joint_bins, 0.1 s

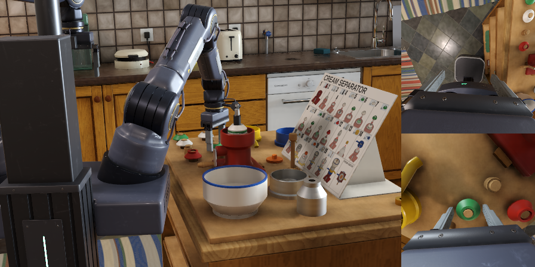R joints 10 50 -12 76 -13 49 113, 550 -361 820, 0 -1 -100, -85 53 0, 69. L joints -36 18 1 95 -17 80 42, 374 50 1107, 0 0 -100, 0 -100 0, 110. Torso joints 509. Base. Camera -1197 -342 1328, 97 2 -26, 1 -100 -4

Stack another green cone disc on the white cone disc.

128 128 128 128 128 128 128 121 128 128 128 128 128 128 128 255 128 128 128 128
